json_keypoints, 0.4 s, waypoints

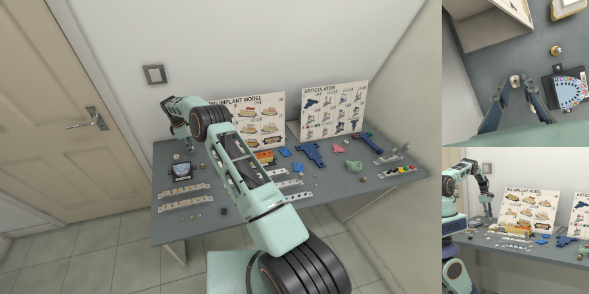R 636 281 38, 3 -17 -99, -99 -17 -1, 29. Base. Camera -1 133 741, 67 -2 -74, -3 -100 0
{"arm": {"points": [631.9, 301.1, 156.2, 660.1, 285.2, 38.1, 612.1, 276.9, 37.9]}, "base": [0.0, 0.0, 0.000]}

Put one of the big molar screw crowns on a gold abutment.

{"arm": {"points": [611.3, 271.7, 196.2, 625.1, 253.3, 78.1, 605.4, 249.9, 78.0]}}
